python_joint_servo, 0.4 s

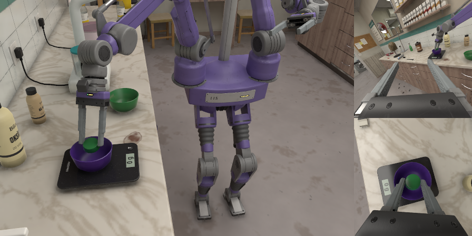R joints 38 28 101 15 59 157, 524 -565 95, 42 -14 -90, -32 -95 0, 44. L joints 15 -36 100 91 64 68, 333 50 309, 65 -76 -7, -74 -61 -27, 80. Torso joints 281. Camera 1240 -430 619, -83 12 -55, 15 99 0
right.servo_j([0.668, 0.486, 1.768, 0.262, 1.031, 2.741])
right.gripper.move(0.044)
left.servo_j([0.260, -0.634, 1.739, 1.596, 1.120, 1.181])
left.gripper.move(0.080)
torso.move(0.281)

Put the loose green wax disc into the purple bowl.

right.servo_j([0.659, 0.551, 1.862, 0.257, 1.033, 2.753])
right.gripper.move(0.035)
left.servo_j([0.261, -0.634, 1.740, 1.596, 1.121, 1.181])
